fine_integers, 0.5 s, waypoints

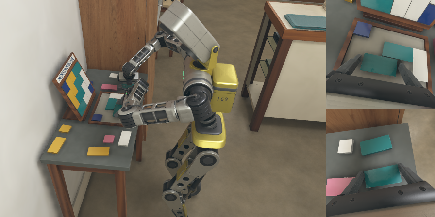R 422 -349 22, 8 -55 -83, -99 -16 1, 98. L 440 -91 30, 60 0 -80, 1 -100 0, 106. Base. Camera 167 1082 1017, 2 -77 -63, -100 -7 6
42176,-34895,2225,20512,-17434,6119,9762,44048,-9075,2968,29770,129,10011,10564,0,0,0

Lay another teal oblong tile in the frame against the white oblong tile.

43120,-33819,5361,21736,-16240,6471,9162,44581,-6067,5224,29789,246,10023,6160,-1,2,3
